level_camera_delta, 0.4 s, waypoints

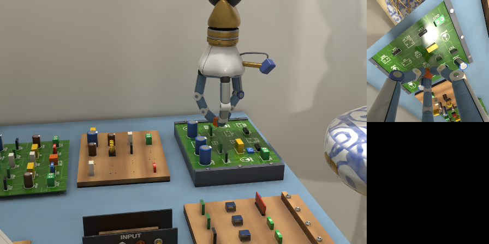R 74 366 921, -1 100 -3, -80 -3 -60, 12, tips 0 -13 144, 13 6 145, -13 6 145. Base. Camera 455, 0 38 93, 100 -1 0

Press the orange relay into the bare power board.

R553505516500407502488t500516491i476488483m525488483 B500500500
